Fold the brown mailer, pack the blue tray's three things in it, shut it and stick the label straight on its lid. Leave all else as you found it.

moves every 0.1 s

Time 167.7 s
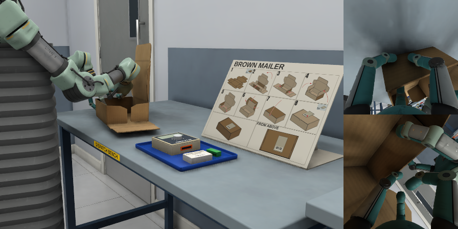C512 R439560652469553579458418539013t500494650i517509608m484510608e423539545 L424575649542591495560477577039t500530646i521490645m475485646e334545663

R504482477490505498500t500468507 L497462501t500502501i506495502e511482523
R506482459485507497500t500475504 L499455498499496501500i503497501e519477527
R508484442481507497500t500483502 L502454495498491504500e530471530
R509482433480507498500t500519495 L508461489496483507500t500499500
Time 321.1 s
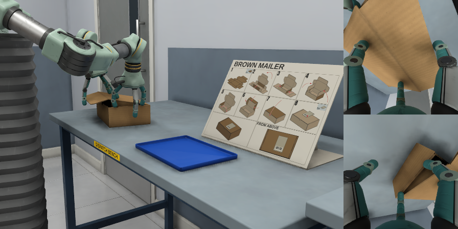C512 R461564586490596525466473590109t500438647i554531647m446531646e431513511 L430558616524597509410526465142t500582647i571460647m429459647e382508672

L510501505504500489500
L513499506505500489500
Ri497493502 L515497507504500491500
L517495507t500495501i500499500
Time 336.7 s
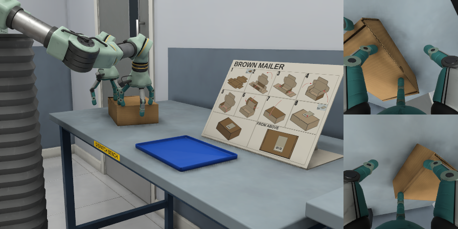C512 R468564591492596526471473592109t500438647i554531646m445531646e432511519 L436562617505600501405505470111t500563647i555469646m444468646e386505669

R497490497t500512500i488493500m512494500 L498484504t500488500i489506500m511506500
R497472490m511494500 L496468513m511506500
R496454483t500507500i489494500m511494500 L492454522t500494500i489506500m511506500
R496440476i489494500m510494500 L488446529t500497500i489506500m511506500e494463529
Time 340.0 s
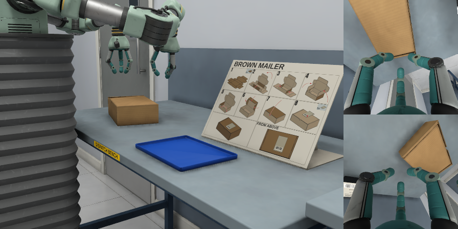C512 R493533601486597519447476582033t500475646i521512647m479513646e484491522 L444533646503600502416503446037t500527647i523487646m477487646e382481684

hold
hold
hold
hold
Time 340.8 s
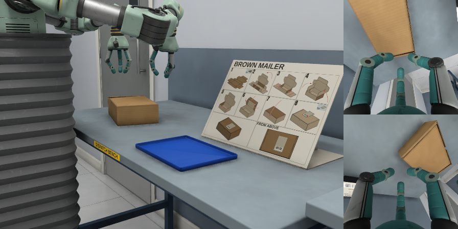C512 R492532601486597519448476582033t500475646i521512647m479513646e484491522 L443532646503600502415504447037t500527647i523487646m477487646e383481684

hold
hold
hold
hold
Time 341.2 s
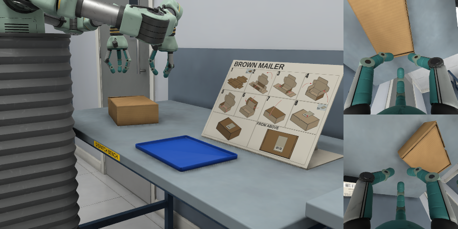C512 R491532601487597519448476582033t500475646i521512647m479513646e484491522 L442532646503600502416504447037t500527647i523487646m477487646e382481684

hold
R498502499e500504503 L498502499e501505499
R498509499e500511503 L498509499e501512499
R498518499e499521503 L498518500e501521499
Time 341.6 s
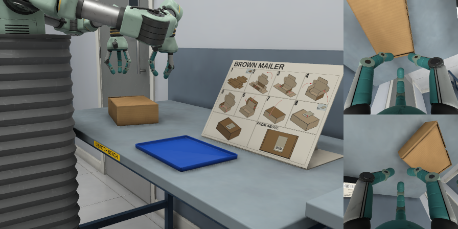C512 R491534601487597519447476582033t500475646i521512647m479513646e484492522 L442534646503600502416504447037t500527647i523487646m477487646e382482684

R499525499e499527503 L499525500e501527499
R499525500e500528503 L500525500e502528499
R500519500e500522503 L500519500e502523499
L499510499
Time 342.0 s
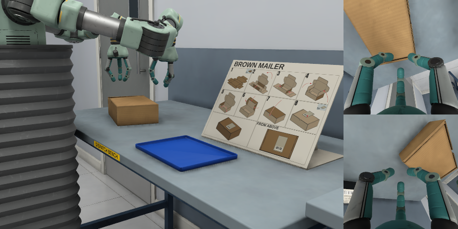C512 R491542601486597519448476582033t500475646i521512647m479513646e484500522 L442542646503600502416504447037t500527647i523487646m477487646e382490684

R499502499
hold
hold
hold
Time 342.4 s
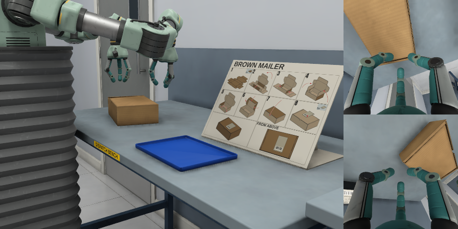C512 R491542601487597520448476582033t500475646i521512647m479513646e484501522 L442542646503600502416504447037t500527647i523487646m477487646e382491684

hold
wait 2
R501500499500498498500
R505502499500496495500e500499501
R510505499500493491500e501496501
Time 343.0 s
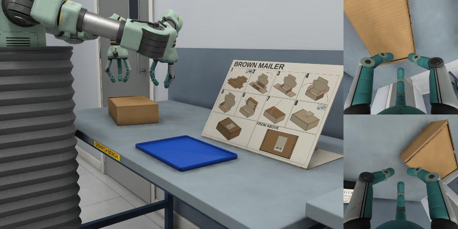C512 R492542601488597519446477581033t500475646i521512647m479513646e484501522 L442543646503600502416504447037t500527647i523487646m477487646e382491684

R515507499500490487500e502493500
R520508499500487484500e503490499
R526509499499483480500e503490498
R531509498498479477500e503489497
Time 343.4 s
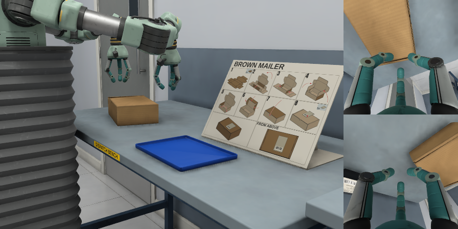C512 R499545600501598518433487573034t500475646i521512647m479513646e485498521 L442543646503600502416504447037t500527647i523487646m477487646e382491684

R535509497497475473500e503488496
R539507496495472471500e503486495
R542505495493468468500e503486492
R544503494491464466500e503486491
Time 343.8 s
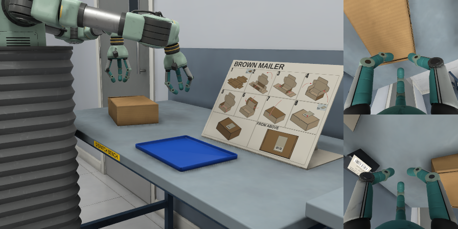C512 R512548599525595518415513550034t500475646i521512647m479513646e486494519 L442543646503600502416504447037t500527647i523487646m477487646e382491684

R544500494488461465500e503485490
R543497494485458464500e503483490
R540495494482456463500e503483490
R536494494479454463500e503483491
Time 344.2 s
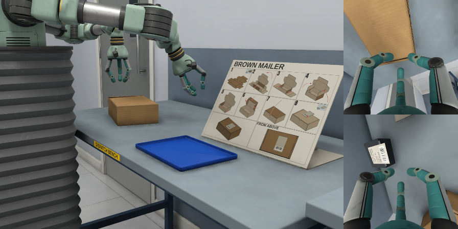C512 R527548598552583522415552506034t500475646i521512647m479513646e487488515 L442543646503600502416504447037t500527647i523487646m477487646e382491684

R531493494476454464500e502484490
R525493494474454465500e501486488
R519494494473455467500e501485490
R514496494473457469500e501485490
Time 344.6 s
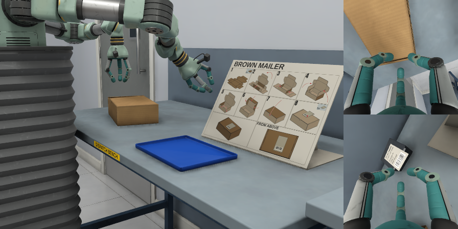C512 R537546596567567533451573453034t500475646i521512647m479513646e488483511 L442542646503600502416504447037t500527647i523487646m477487646e382491684

R508499494473460472500
R504501493474463474500
R501501493476467477500
R499502493479471480500
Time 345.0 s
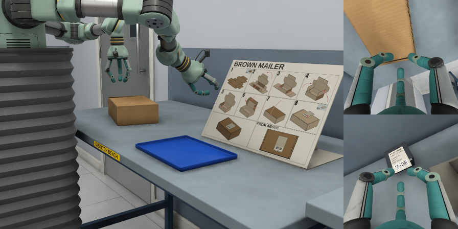C512 R539546595569557544499562421034t500475646i521512647m479513646e488479507 L442543646503600502416504447037t500527647i523487646m477487646e383492684

R497503493482475484500
R496503494486480487500e500493498
R496503496489486491500e500495501
R497502497493491494500e500496501
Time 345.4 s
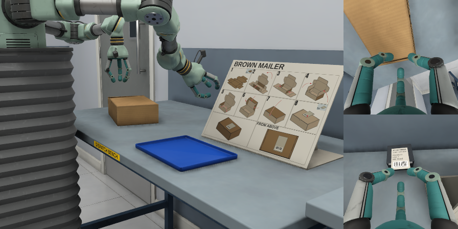C512 R539548593567555551527545415034t500475646i521512647m479513646e488477505 L442543646503600502416504447037t500527647i523487646m477487646e382492684

hold
hold
hold
hold
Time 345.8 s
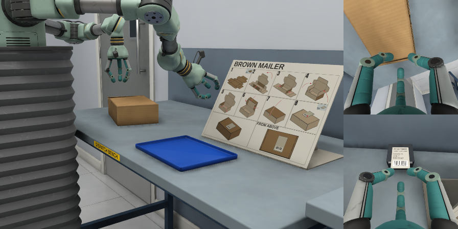C512 R539548593566555552532542415034t500475646i521512647m479513646e488476504 L442543646503600502416504447037t500527647i523487646m477487646e382491684

R502512504
R507526508
R510538512
R512540513
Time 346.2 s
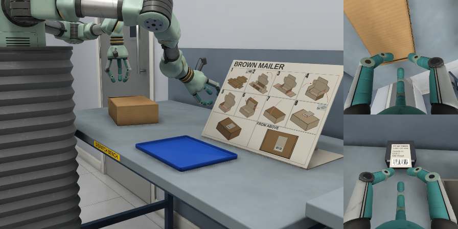C512 R541556595566555551532542415034t500475646i521512647m479513646e488481508 L442543646503600502416504447037t500527647i523487646m477487646e382491684

R514532514501500500500
R516522514
R517512514
R517505514
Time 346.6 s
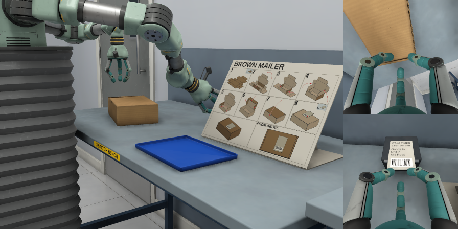C512 R546564599566554552532542415034t500475646i521512647m479513646e487489515 L442543646503600502416504447037t500527647i523487646m477487646e382491684

R518502514
R517500514
R512499510
hold
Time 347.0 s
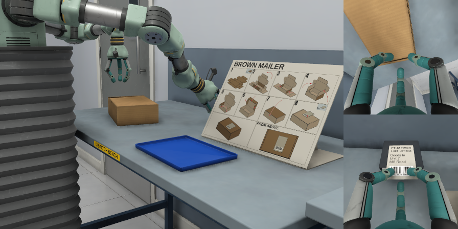C512 R552565604566554552532542415034t500475646i521512647m479513646e487490522 L442543646503600502416504447037t500527647i523487646m477487646e382491684

R501498502
hold
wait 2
Rt500504500i496497499m503498500
Rt500505500i495497500m504498500
